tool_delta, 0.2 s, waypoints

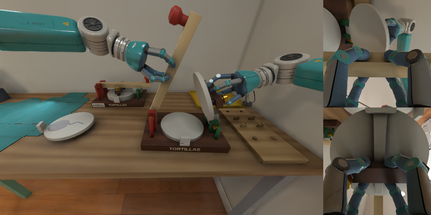R 173 149 338, -93 37 4, -29 -65 -70, 36, tips 0 -24 123, 24 0 122, 0 26 123, -26 0 123. L 21 73 339, 92 39 -3, 30 -64 71, 36, tips 0 24 122, 24 0 123, 0 -26 122, -26 0 123. Base. Head 14 31. Camera 327, 0 52 85, 100 0 0

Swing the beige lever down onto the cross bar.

R498503515511512500485t499521489i475497487m493471484r532497481 L502499477488488500485t500480490i470500483m500529484r531500483 B500500500
